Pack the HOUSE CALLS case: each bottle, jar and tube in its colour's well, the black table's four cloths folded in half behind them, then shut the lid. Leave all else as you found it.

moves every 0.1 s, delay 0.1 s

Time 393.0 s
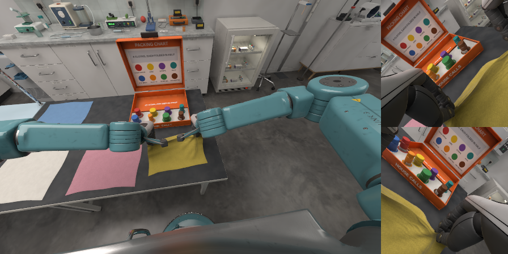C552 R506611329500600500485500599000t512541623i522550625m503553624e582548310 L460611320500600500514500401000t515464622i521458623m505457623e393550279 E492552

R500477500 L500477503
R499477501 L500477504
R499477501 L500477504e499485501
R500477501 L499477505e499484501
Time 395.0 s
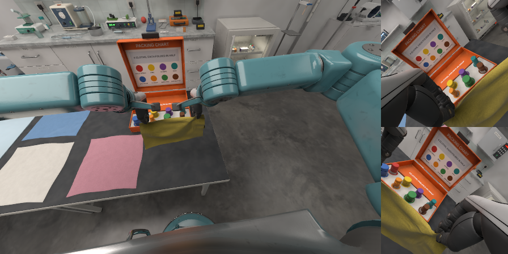C552 R505583330500600500485500599000t512541623i522550625m503553624e582533311 L460583325499600500514500401000t515464622i521458623m505457623e392535281 E492552

B539532500
B534528500
B525521500
B512511500
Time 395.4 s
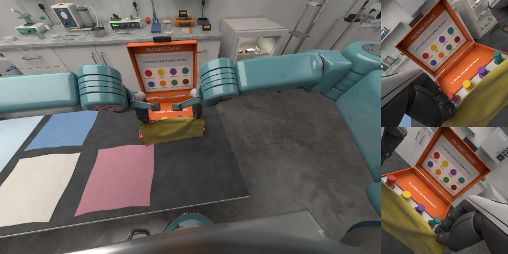C552 R505584330500600500485500599000t512541623i522550625m503553624e583533310 L460584325500600500514500401000t515464622i521458623m505457623e393535280 E492552

hold
hold
hold
hold
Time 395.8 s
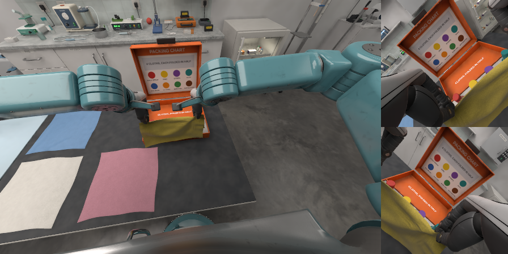C552 R505584330500600500485500599000t512541623i522550625m503553624e582533311 L460583325500600500514500401000t515464622i521458623m505457623e392535280 E492552

hold
hold
hold
R500498502 L500498502
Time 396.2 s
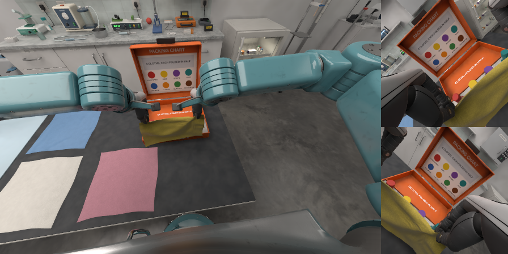C552 R505584330500600500485500599000t512541623i522550625m503553624e583533310 L460583325500600500514500401000t515464622i521458623m505457623e392535280 E492552

R501495505 L501495504
R502490509 L502491507
R502487513 L502487510
R501485518 L502485515
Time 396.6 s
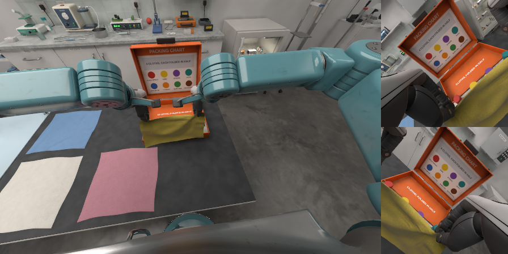C552 R506582332500600500485500599000t512541623i522550625m503553624e583532310 L460581327500600500514500401000t515464622i521458623m505457623e393534281 E492552

R500484523 L501485520
R499487527 L499488524
R497492528 L497492527
R496496530 L496496529
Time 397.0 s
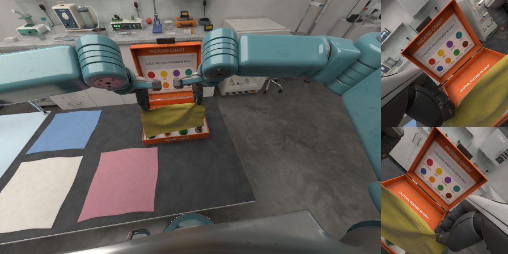C552 R506575341500600500485500599000t512541623i522550625m503553624e583530310 L460575335500600500514500401000t515464622i521458623m505457623e396532283 E492552

R495497531e489498503 L496497531
R495498531e489497503 L496498532
R496499532 L495498533e510498506
R496501533 L495501534e512499507
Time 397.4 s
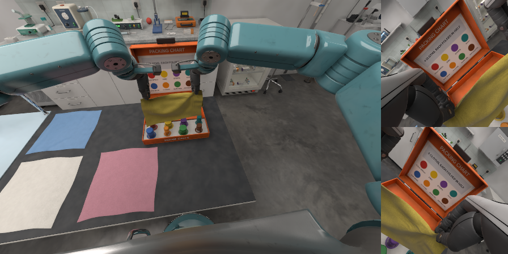C552 R504574354500600499485501599000t512541623i522550625m503553624e579529311 L459574348500600499514499401000t515464622i521458623m505457623e399532285 E492552

R495503534 L495503534e514500508
R495508531 L495509531
R496513526 L496513526
R498518515 L498518515
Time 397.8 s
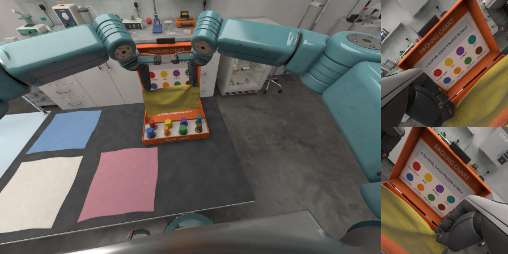C552 R502575368500600499485501599000t512541623i522550625m503553624e572531313 L456575362500600499514499401000t515464622i521458623m505457623e405532288 E492552

R500522505 L500521505
R500523499 L501524499
R500522498501501500500 L500522498
R500517498 L500517498
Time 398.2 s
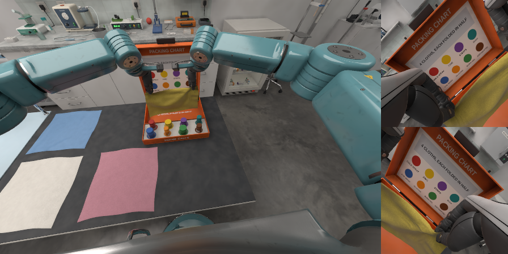C552 R502584372500600500485500599000t512541623i522550625m503553624e570536313 L456584365500600500514500401000t515464622i521458623m505457623e407537290 E492552

R500511498 L500511498
R501505499
hold
R500500500 L500500500
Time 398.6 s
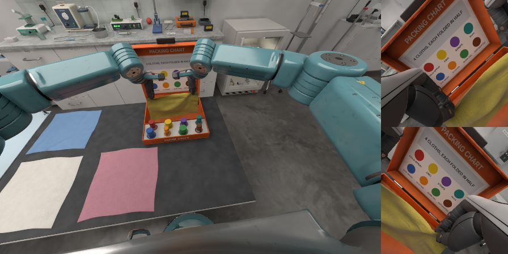C552 R502589371500600500486500599000t512541623i522550625m503553624e571538313 L456589365500600500514500401000t515464622i521458623m505457623e406540289 E492552

hold
hold
R500501500 L500501500
R500503499 L500503500
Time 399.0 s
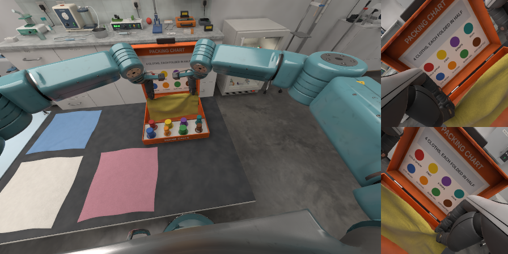C552 R502589371500600500486500599000t512541623i522550625m503553624e571538313 L456589365500600500514500401000t515464622i521458623m505457623e406540289 E492552

R500506498 L500506499
R500508497 L501508497
R501510494499499500500 L501510494500500499500
R501511491 L501512491
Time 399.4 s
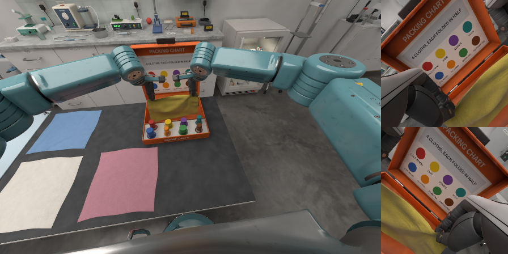C552 R502591370500600500486500599000t512541623i522550625m503553624e571540313 L456591364500600500514500401000t515464622i521458623m505457623e406541289 E492552

R502511489 L501512489
R502511489e506502499 L502511489e495502497
R501514493 L501513492
R500516497 L500515497
